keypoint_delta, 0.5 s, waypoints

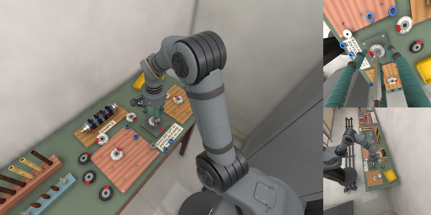R -19 657 436, 0 100 0, -94 0 34, 65. Base. Camera 726, 2 80 60, 100 -2 0

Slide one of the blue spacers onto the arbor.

R496354496473500508526499495 B500500500
